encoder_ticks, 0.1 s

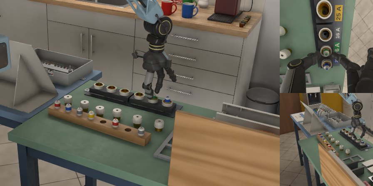R joints 1 74 -15 68 23 39 -25, 875 -129 76, 4 0 -100, 100 2 4, 33, tips 0 -30 176, 30 124 157, 0 27 178, -30 124 157. Torso joints 784. Camera -410 -792 742, 79 45 -43, 51 -86 5
2060,2885,1882,2824,2315,2490,1769,33,0,-30,176,30,124,157,0,27,178,-30,124,157,784

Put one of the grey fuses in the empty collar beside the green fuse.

2073,2842,1896,2888,2303,2467,1721,34,0,-29,176,30,125,157,0,27,178,-30,125,157,784
